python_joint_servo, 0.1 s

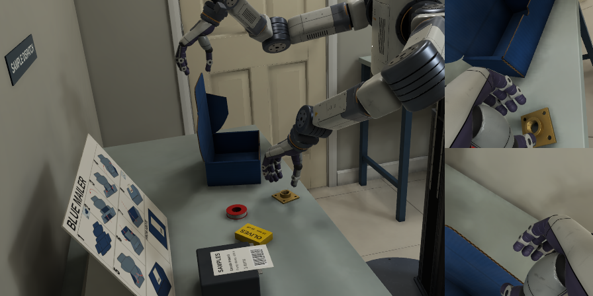R joints 76 11 -51 82 40 -100 45, 648 -22 1120, -4 0 -100, 100 8 -4, 47, tips 15 16 124, 21 77 125, 4 78 125, -12 78 122, -27 81 109. L joints 87 68 -123 124 43 -25 34, 422 201 856, 3 -4 -100, -68 73 -5, 39, tips 14 -19 124, 22 -74 126, 4 -72 126, -13 -73 122, -28 -73 110. Torso joints 722. Base. Camera 514 1348 1440, 6 -92 -39, -100 -2 -9
right.servo_j([1.323, 0.190, -0.888, 1.439, 0.693, -1.738, 0.788])
right.gripper.move(0.047)
right.move_thumb(0.015, 0.016, 0.124)
right.move_index(0.021, 0.077, 0.125)
right.move_middle(0.004, 0.078, 0.125)
right.move_ring(-0.012, 0.078, 0.122)
right.move_little(-0.027, 0.081, 0.109)
left.servo_j([1.522, 1.183, -2.155, 2.173, 0.746, -0.437, 0.599])
left.gripper.move(0.039)
left.move_thumb(0.014, -0.019, 0.124)
left.move_index(0.022, -0.074, 0.126)
left.move_middle(0.004, -0.072, 0.126)
left.move_ring(-0.013, -0.073, 0.122)
left.move_little(-0.028, -0.073, 0.110)
torso.move(0.722)
base.move(0.000, 0.000, 0.000)

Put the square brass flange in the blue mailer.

right.move_middle(0.004, 0.077, 0.125)
left.servo_j([1.507, 1.172, -2.155, 2.156, 0.741, -0.431, 0.601])
left.gripper.move(0.043)
left.move_thumb(0.015, -0.018, 0.124)
left.move_index(0.021, -0.075, 0.125)
left.move_middle(0.004, -0.075, 0.125)
left.move_ring(-0.013, -0.075, 0.121)
left.move_little(-0.027, -0.077, 0.109)
